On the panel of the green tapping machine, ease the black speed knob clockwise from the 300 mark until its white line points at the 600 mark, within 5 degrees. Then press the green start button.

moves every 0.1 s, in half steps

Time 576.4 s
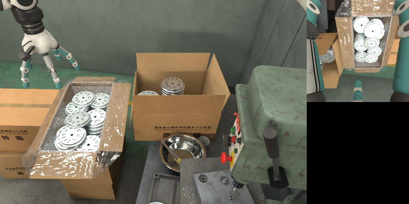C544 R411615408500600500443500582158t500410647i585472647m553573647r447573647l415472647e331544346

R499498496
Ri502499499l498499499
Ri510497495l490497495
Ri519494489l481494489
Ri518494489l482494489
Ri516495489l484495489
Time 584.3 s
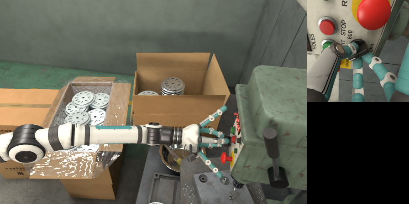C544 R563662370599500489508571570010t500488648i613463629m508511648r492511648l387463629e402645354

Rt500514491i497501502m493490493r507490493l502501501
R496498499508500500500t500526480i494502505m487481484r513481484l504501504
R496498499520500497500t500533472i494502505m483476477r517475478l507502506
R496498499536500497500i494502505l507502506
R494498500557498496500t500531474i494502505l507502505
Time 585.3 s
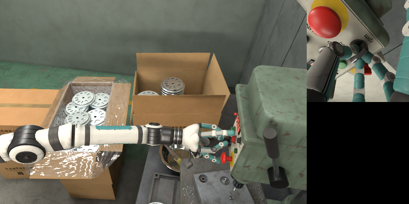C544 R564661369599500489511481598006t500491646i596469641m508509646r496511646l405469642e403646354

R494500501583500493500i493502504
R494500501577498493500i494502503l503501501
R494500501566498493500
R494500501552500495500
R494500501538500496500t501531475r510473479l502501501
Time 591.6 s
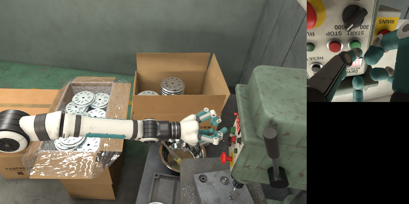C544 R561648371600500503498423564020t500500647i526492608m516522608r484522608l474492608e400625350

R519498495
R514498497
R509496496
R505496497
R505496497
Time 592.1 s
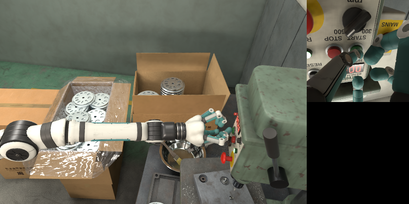C544 R565648371600500503498423564022t500503645i526492608m516522608r484522608l474492608e402637350

R505496497t500497502
hold
Rt500494504
Rt500492505
Rt500491506
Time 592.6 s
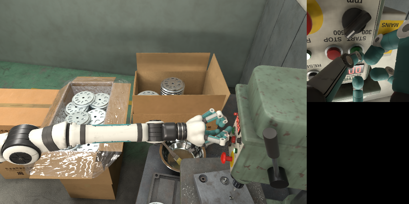C544 R565649371600500503498423564024t500506643i526492608m516522608r484522608l474492608e403641350

Rt500489506
R495496495t500490506
R486496493
R468498496t500489506
R450496498500504500500t500490504
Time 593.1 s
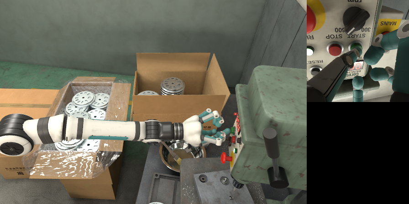C544 R563649371600500503498423564021t500499648i526492608m516522608r484522608l474492608e401630350

R438494501500506500500t500495502
R424496503500506502500t500503498
R414498503500508500500t500506497
R414496503500510500500
R424498503500510500500t500503499
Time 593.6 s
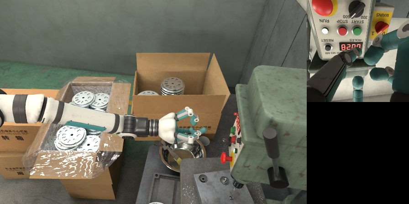C544 R543648371600500496502423564021t500498647i526492608m516522608r484522608l474492608e390604352

R442498500500508500500
R461500500
R480498501
R492498500500502500500
hold
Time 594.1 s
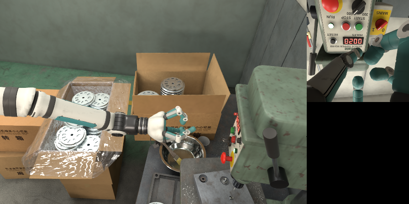C544 R533648372600500492505424564020t500500647i526492608m516522608r484522608l474492608e385598353

hold
hold
Rt500499500m500500501
Rt500487505i503499511m502502511r498503511l496499511
Rt500457510i519494531m512516531r488516531l481493531
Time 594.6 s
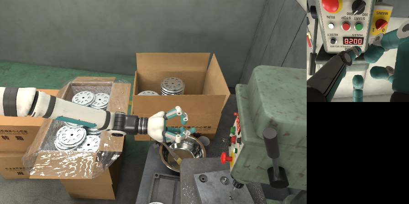C544 R533648372600500492505424564028t500492650i527491615m517524615r483523615l473491615e385598353

Rt500434505i544486537m527537537r473537537l456485537
Rt500428494i553483525m532545525r467545525l447483525
Ri538488509m523532509r476532509l462488509
Rt500475492i521493499m513518499r487518499l479493499
hold
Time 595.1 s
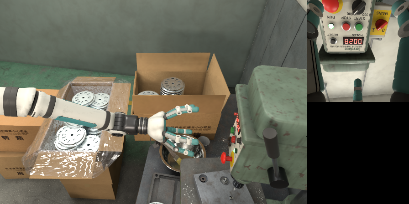C544 R533648372600500492505424564158t500412647i583473647m551571647r449570647l417473647e385598353

hold
hold
Rr499501500
hold
hold
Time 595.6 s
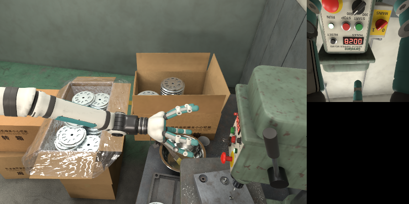C544 R533648372600500492505424564158t500410646i585472647m553573647r447573647l415472647e385598353

hold
hold
hold
hold
hold
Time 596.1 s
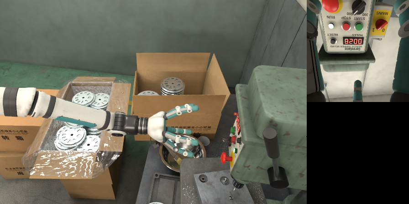C544 R533648372600500492505424564158t500410646i585472647m553573647r447573647l415472647e385598353

hold
hold
hold
hold
hold
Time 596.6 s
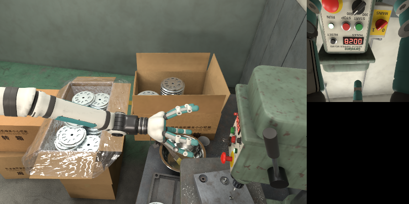C544 R533648372600500492505424564158t500410646i585472647m553573647r447573647l415472647e385598353

done
